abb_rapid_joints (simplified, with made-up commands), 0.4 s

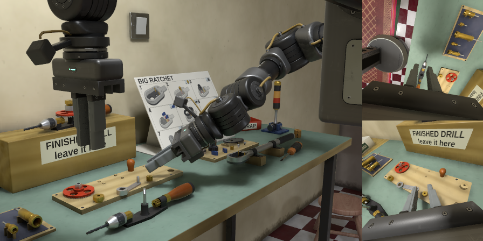R joints 75 18 -114 106 -4 -51 -83, 570 37 757, 65 51 -56, 62 -78 1, 25. L joints 116 45 -115 128 -74 10 81, 441 295 888, -1 0 -100, 100 2 -1, 22. Torso joints 634. Camera -28 627 1033, 64 -74 -20, -76 -65 0
T_ROB_R: MoveAbsJ [74.9,18.0,-113.8,105.6,-3.7,-51.2,-83.3], v10, fine, tool0;
T_ROB_R: g_MoveTo 25.5;
T_ROB_L: MoveAbsJ [115.7,44.8,-114.8,127.7,-73.9,10.1,81.4], v10, fine, tool0;
T_ROB_L: g_MoveTo 21.7;
Set_torso [633.6];

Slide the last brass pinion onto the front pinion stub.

T_ROB_R: MoveAbsJ [73.0,17.6,-115.3,102.8,0.2,-49.3,-85.9], v50, fine, tool0;
T_ROB_L: g_MoveTo 22.3;
